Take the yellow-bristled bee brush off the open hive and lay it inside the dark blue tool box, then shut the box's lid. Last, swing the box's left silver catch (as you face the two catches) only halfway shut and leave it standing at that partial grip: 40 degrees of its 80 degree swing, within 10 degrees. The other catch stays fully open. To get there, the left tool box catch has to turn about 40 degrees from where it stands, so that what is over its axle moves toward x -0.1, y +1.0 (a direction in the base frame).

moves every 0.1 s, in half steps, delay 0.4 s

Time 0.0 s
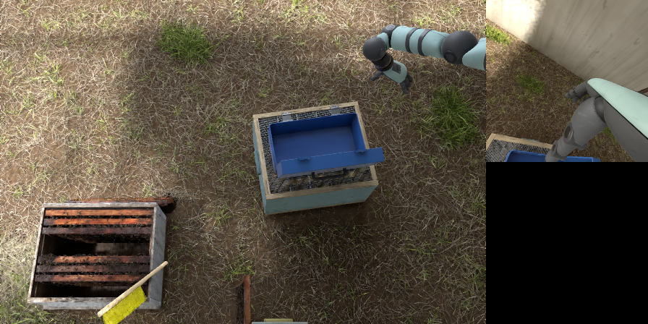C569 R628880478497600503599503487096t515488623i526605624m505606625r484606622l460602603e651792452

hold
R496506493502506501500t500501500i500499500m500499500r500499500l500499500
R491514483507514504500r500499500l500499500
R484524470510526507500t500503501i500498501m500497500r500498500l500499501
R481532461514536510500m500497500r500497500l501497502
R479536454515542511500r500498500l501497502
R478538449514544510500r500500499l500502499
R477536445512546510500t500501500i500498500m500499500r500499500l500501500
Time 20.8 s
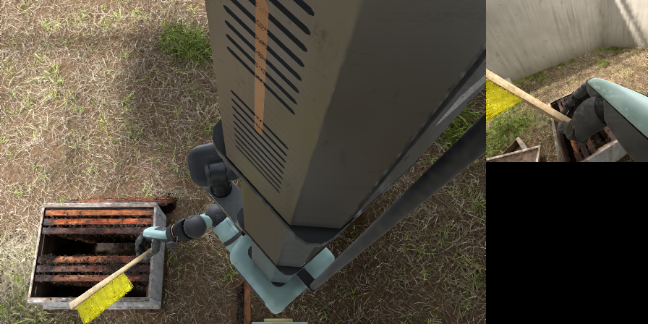C569 R404902320454562436419500559012t515532624i522559625m505558625r488557621l470555609e506896303

Rl501499500 B500476522
B499472525
B499469529
B499465532
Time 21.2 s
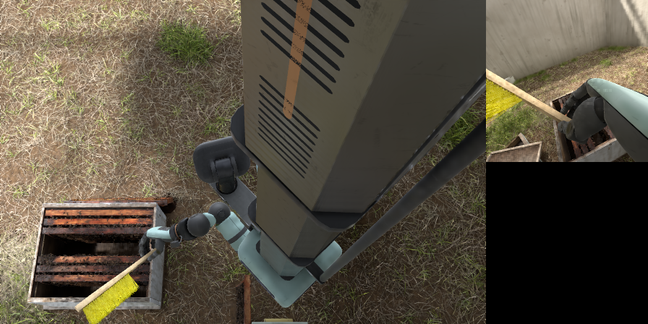C569 R407902320456562435417500556012t515532624i522559625m505558625r488557621l470555609e510896306

B499462535
B499459538
B499455541
R499500502 B499452543
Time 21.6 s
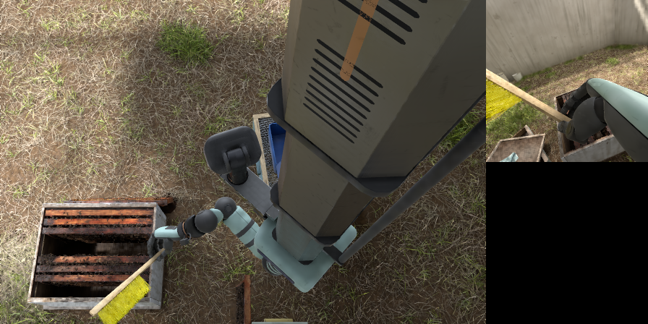C569 R416902319462562431413500549012t515532624i522559625m505558625r488557621l470555609e518896314

B500449546
B500447549
B500444551
B499442553
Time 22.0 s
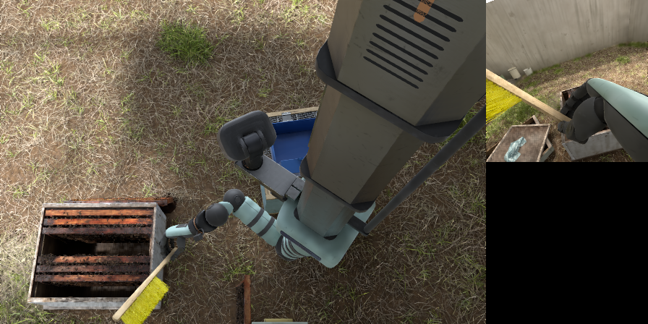C569 R426902320469562428408500539012t515532624i522559625m505558625r488557621l470555609e530896326

B499440555
R500500500498500501500 B500437558
B501435559
B500433561
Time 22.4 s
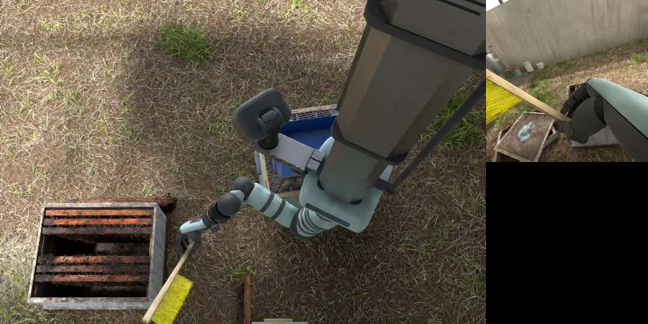C569 R441902322480562424403500525012t515532624i522559625m505558625r488557621l470555609e543896344

B500431562
B500430564
B501429565
R498498501 B501428566
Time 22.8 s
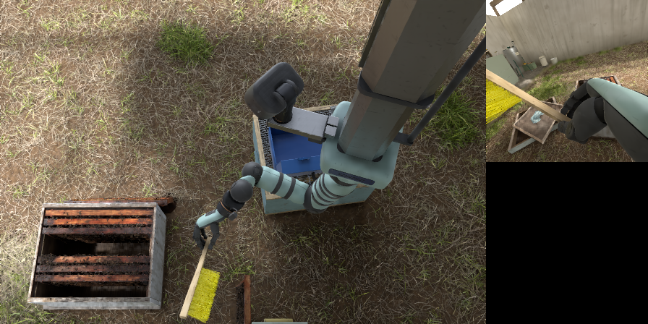C569 R460902329496562421400500506012t515532624i522559625m505558625r488557621l470555609e554896367

R498498501 B501427567
B500426567
B500426567
B501426568
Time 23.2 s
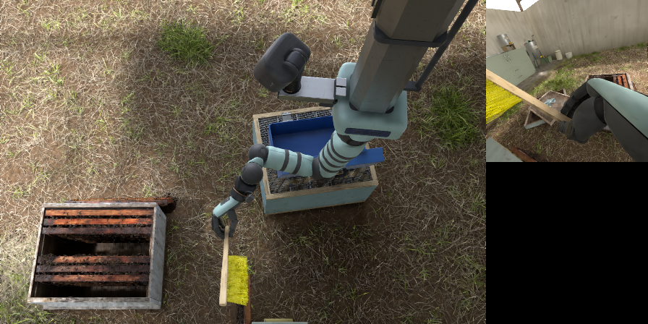C569 R475902338509562422401500488012t515532624i522559625m505558625r488557621l470555609e562896395

Ri498477489r500497499l502498500 B501426568
B501426568
Rl502498499 B501426568
Rl502498499 B501426567
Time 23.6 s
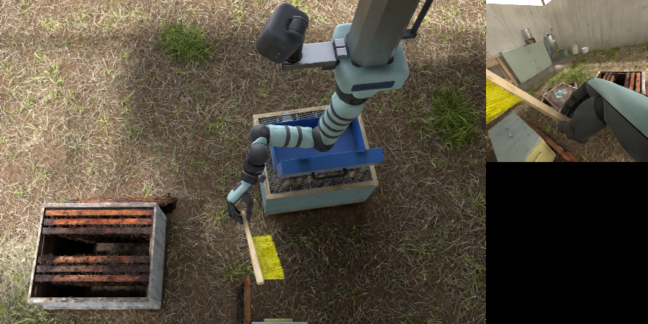C569 R493902354527562426406500465012t515532624i522559625m505558625r488557621l470555609e564896426

B500427566
B500429565
B500430565
B501431564
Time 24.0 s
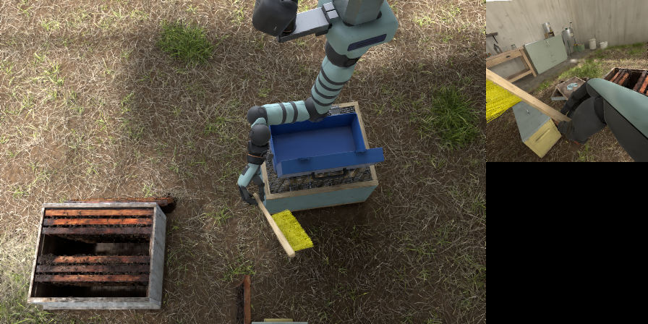C569 R505902371542562434416500446012t515532624i522559625m505558625r488557621l470554609e559896457

B501432562
B500434560
B500436558
B500437557
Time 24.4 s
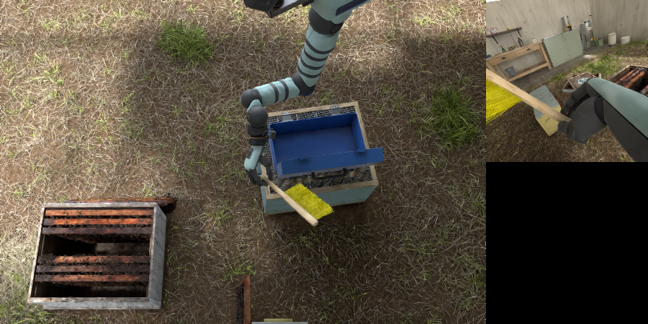C569 R513902390555561443428500430012t515532624i522559625m505558625r488557621l470554609e549896485

B500439555
B499442553
B499445551
B500448548
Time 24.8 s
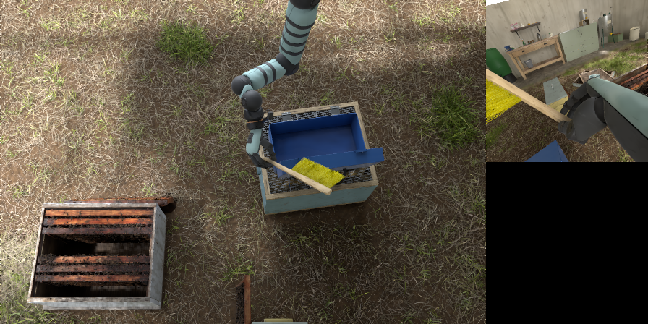C569 R517902408564561455442500418012t515532624i522559625m505558625r488557621l470554609e534896508

B500451545
B499453542
B499456540
B499460537
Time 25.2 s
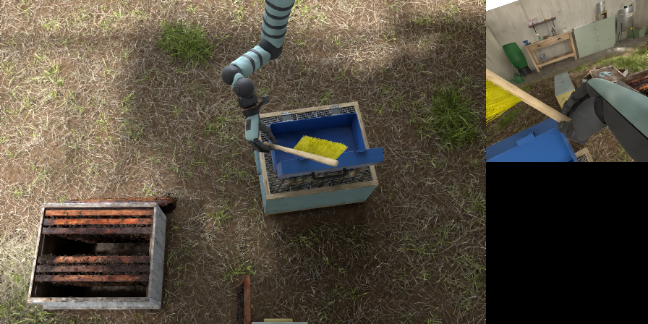C569 R517902424571561466456500410012t515532624i522559625m505558625r488557621l470554609e518896526

B499463534
B499466531
B499470528
B499473525
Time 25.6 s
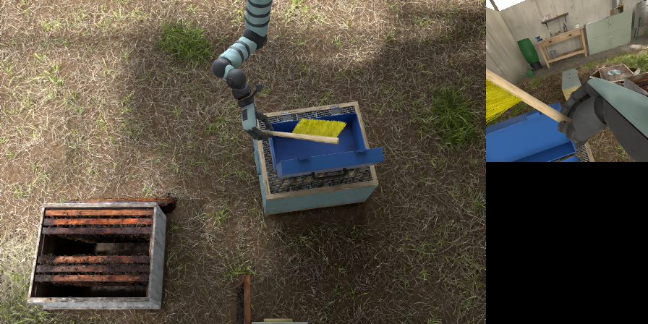C569 R515902437575562475468500405012t515532624i522559625m505558625r488557621l470554609e502896539

B499477521
B500481517
B500484514
B499488511
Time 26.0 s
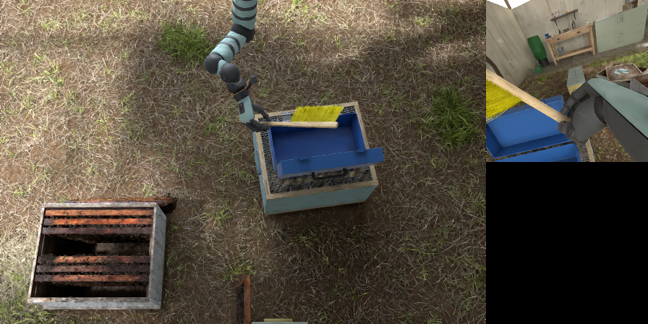C569 R513902446577562482477500403012t515532624i522559625m505558625r488557621l470554609e490896547

B499492507
B500496504
hold
hold
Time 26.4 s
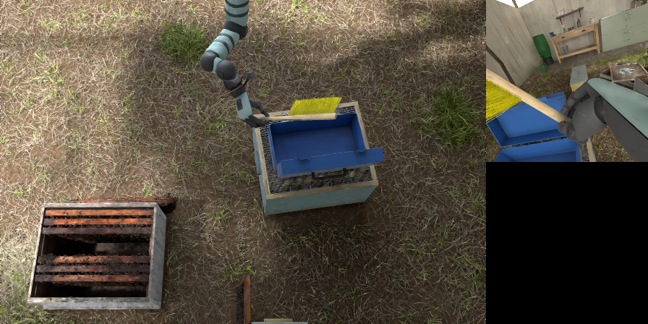C569 R512902451578561486482500402012t515532624i522559625m505558625r488557621l470554609e483896550

hold
Rm500489496r500498500l502498500
Rl502498500
Rt503536483l502498499
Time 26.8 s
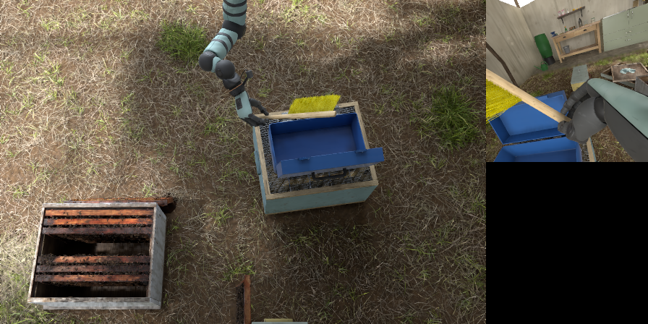C569 R512902452578561487483500401012t515532624i522559625m505558625r488557621l470554609e481896551

Rm500489495r500497499l502499499
Rr500496499l502499499
Rl502498499
Rl502498499
